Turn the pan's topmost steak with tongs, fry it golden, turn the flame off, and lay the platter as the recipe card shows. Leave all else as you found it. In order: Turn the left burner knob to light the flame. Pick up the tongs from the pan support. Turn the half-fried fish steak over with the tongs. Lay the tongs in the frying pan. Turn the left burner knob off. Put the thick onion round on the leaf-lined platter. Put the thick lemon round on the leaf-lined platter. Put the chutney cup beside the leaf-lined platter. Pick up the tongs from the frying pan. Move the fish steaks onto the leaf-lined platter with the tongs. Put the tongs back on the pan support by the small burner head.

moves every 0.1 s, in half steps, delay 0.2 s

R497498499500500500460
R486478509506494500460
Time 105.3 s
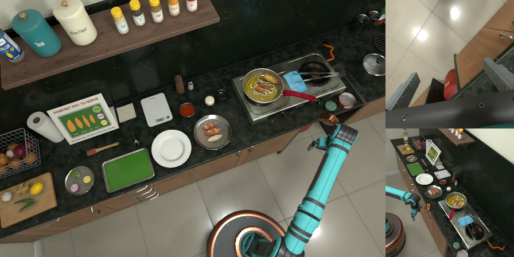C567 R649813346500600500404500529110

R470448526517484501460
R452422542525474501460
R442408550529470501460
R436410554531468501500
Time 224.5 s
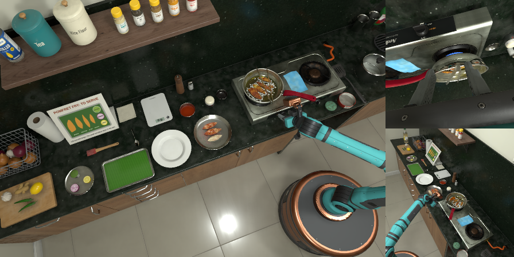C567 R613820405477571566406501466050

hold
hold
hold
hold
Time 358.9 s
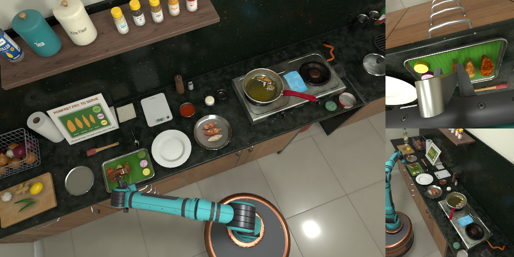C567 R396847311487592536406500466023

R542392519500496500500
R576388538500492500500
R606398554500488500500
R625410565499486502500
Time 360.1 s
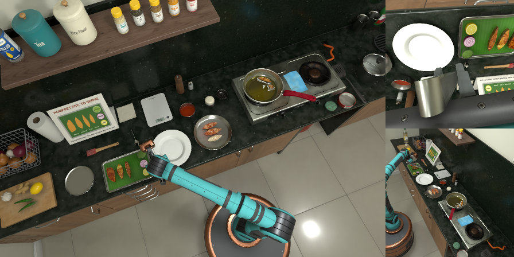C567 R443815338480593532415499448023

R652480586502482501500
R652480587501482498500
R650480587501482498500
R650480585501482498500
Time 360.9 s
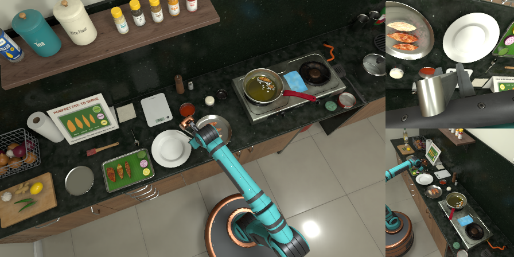C567 R493809367473592527428499431023

R649480587501482499500
R651480587501482499500
R650482586502482499500
R651482588502482499500
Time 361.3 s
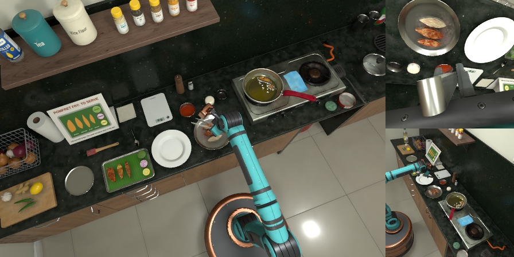C567 R517807381470592524435499424023

R650482588500482497500
R651482587500482497500
R651482587499484498500
R651482587499484498500
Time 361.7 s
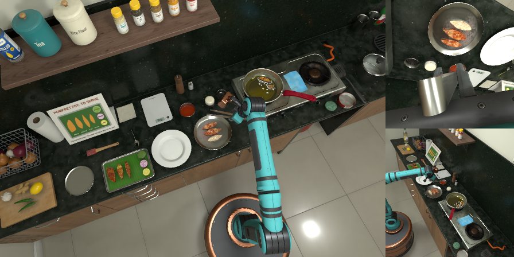C567 R542804396468592521444499417023

R649482588499484498500
R650482588499482498500
R649484586500482500500
R642484581500482500500
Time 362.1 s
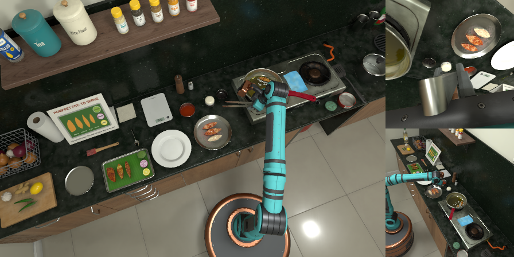C567 R567801410466592518452499412023

R602490559
R554494532
R515496509
hold
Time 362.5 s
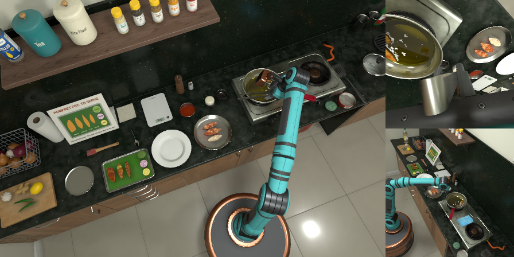C567 R589799423464592515461499408023

hold
hold
hold
hold
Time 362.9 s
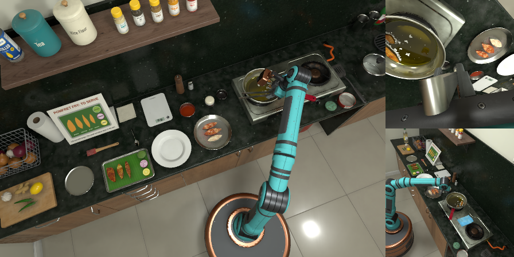C567 R589799423464592514461499408023

R494496496
hold
hold
hold
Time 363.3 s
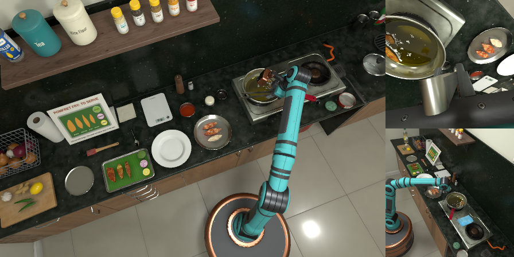C567 R589799423464592514461499408023

hold
hold
hold
B501498500
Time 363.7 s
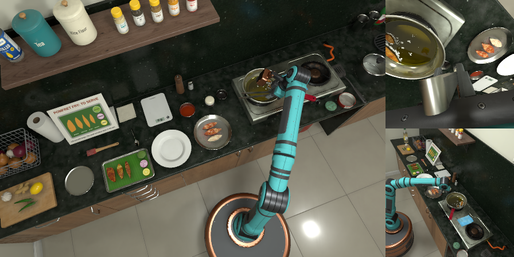C567 R589799423464592514461499408023

B502497500
R499498498 B503495500
B503495500
B503494500
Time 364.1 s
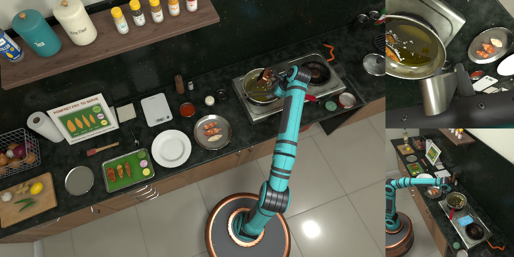C567 R589799424464592514461499408023

B504493500
B504492500
B505491500
B505491500
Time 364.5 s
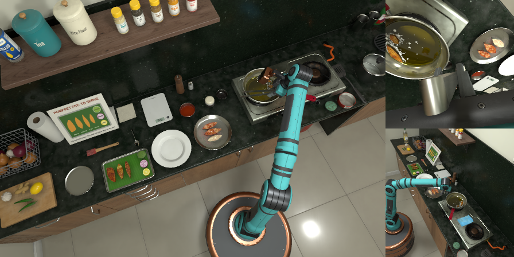C567 R591799426464592514461499408023

B505490500
B505490501
B505490501
B506491500
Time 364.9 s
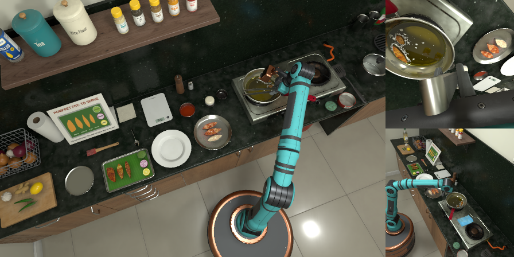C567 R595799429464592514461499408023

B505491500
B505491500
B505491500
B505491500
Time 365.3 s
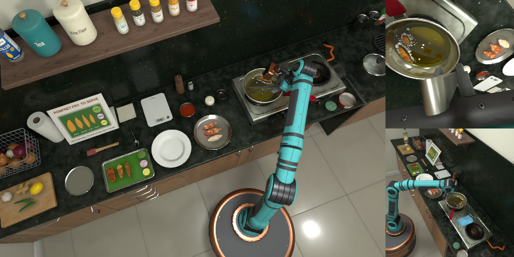C567 R598799432464592514461499408023

B504492500
B504493500
B503494500
B503495500
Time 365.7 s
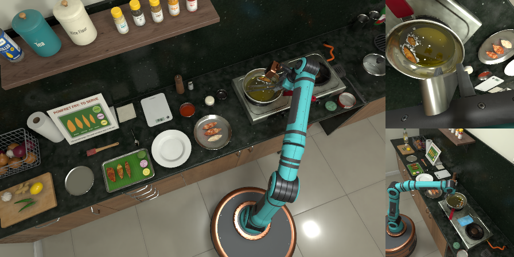C567 R601799435464592514461499408023

B502496500
hold
B501499500
hold
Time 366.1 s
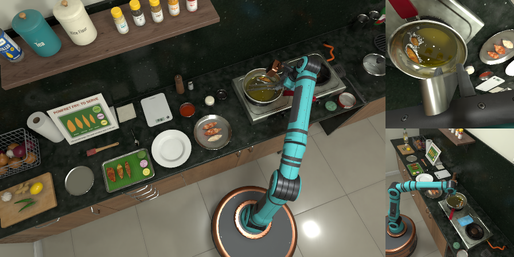C567 R602799436464592514461499408023

B501499500
B501497500
B502496500
B502495500
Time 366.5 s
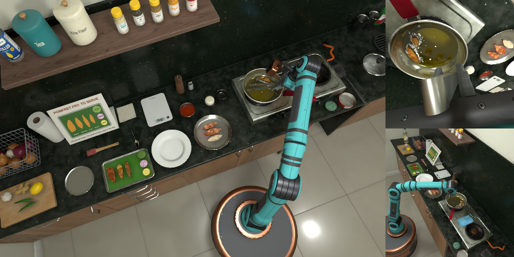C567 R602799436464592514461499408023

B503495500
B504493501
B504492501
B504491500
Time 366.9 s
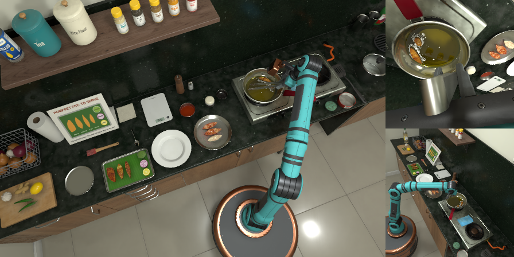C567 R604799438464592514461499408023

B505491500
B506491500
B506491500
B505490500
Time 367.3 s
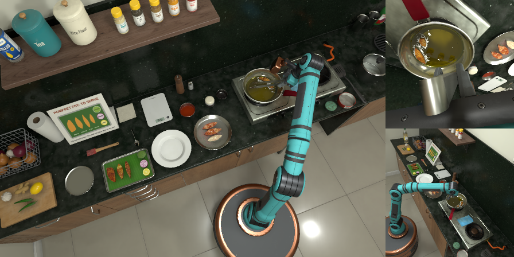C567 R607799441464592514461499408023

B505490500
B505491500
B505491500
B504491500
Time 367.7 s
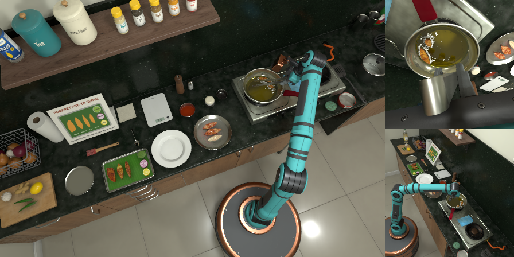C567 R610799444464592514461499408023

B504492500
B504494500
B504495500
B503495500
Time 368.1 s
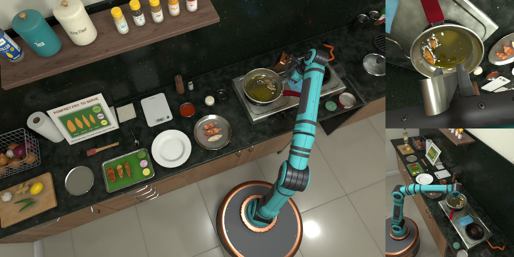C567 R613799446464592514461499408023

hold
B501498500
hold
B500499500
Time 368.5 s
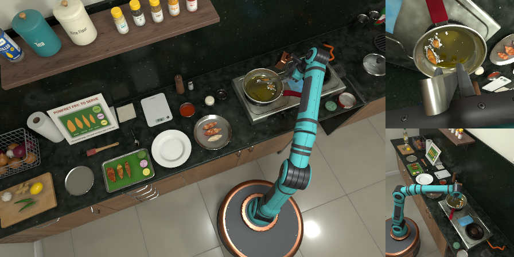C567 R614799448464592514461499408023

B501498500
B502497501
B502495501
B503494500
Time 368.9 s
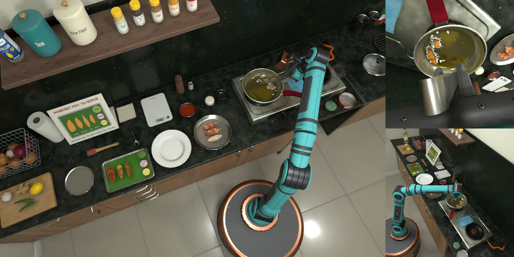C567 R615799448464592514461499408023

B504493500
B504493500
B504492500
B505491500
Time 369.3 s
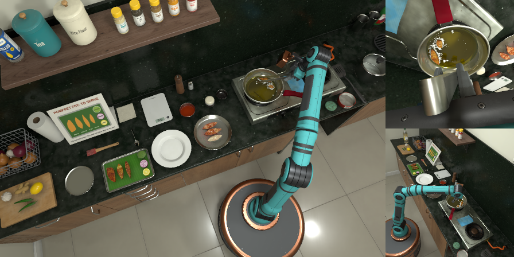C567 R617799450464592514461499408023

B505491500
B505491500
B505490500
B506490500
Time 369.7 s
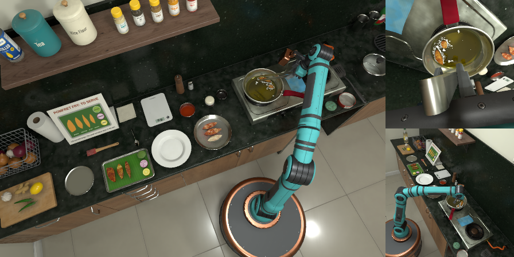C567 R620799453464592514461499408023

B505490500
B505491500
B505492500
B504493500
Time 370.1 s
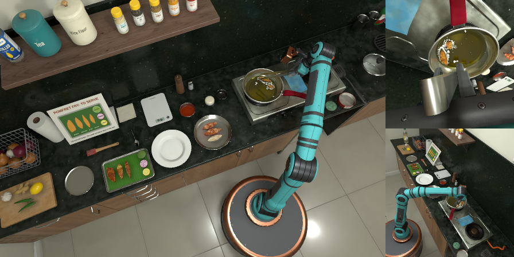C567 R623799456464592514461499408023

B504493500
B503494501
B503495500
hold
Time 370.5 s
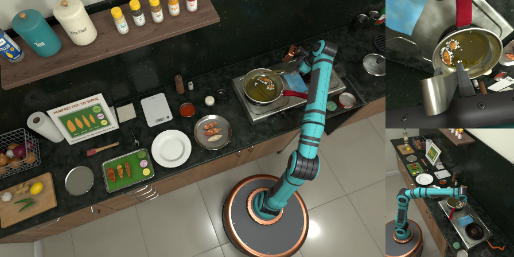C567 R625799458464592514461499408023

B501498500
hold
B501498500
B502496500
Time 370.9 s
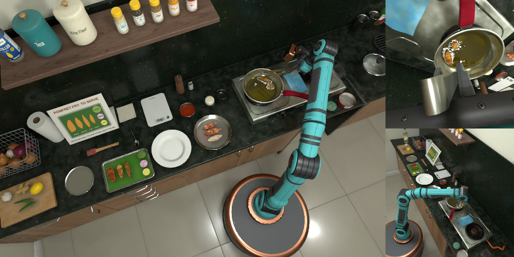C567 R626799459464592514461499408023

B504493500
B504492500
B504493500
B503495500
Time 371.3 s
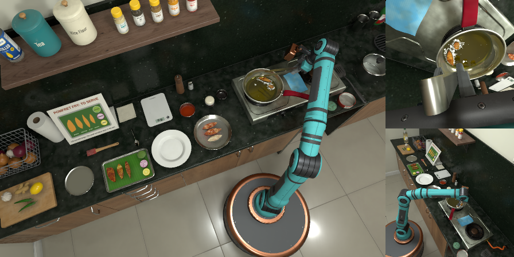C567 R628799461464592514461499408023

hold
hold
hold
hold
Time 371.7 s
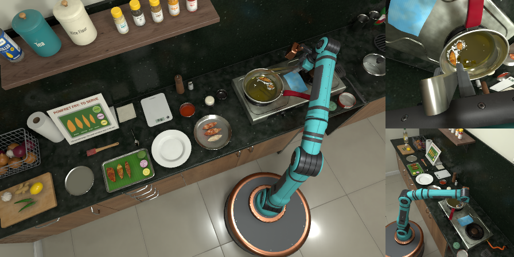C567 R629799462464592514461499408023

R499498498
R499504498
R503532497
R504558494501502497500
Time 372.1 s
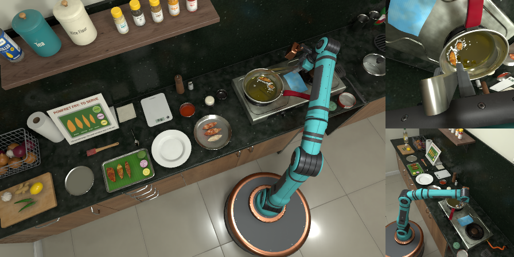C567 R629799462464592514461499408023

R506574493
R506568493
R505554496
R500540496
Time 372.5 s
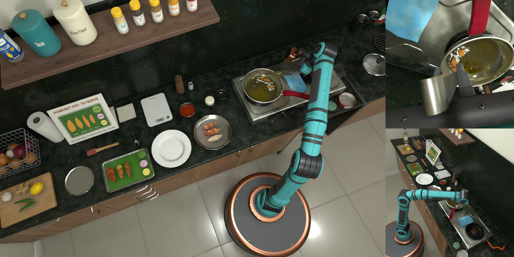C567 R630808462465593515460500408023

R498530494
R497524493
R497514493
hold
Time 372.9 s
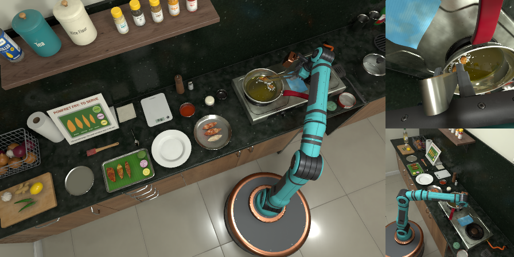C567 R630816461466593515460500408023

R498498496
hold
hold
hold
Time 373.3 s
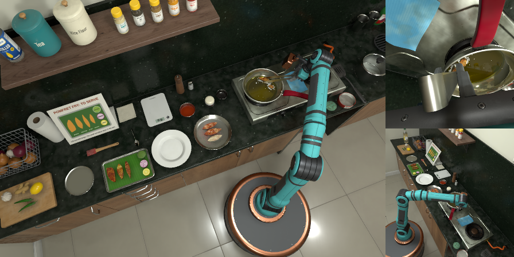C567 R630817461466593515460500408023

R499496498500500500486
hold
hold
hold
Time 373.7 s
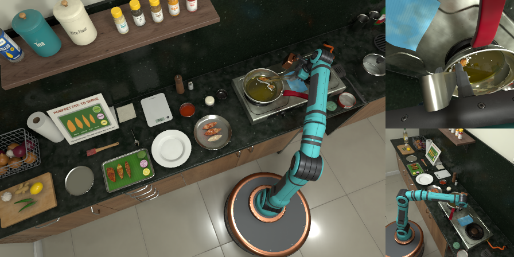C567 R630817461466593515460500408019

hold
R498484494
R496464491
R494438487
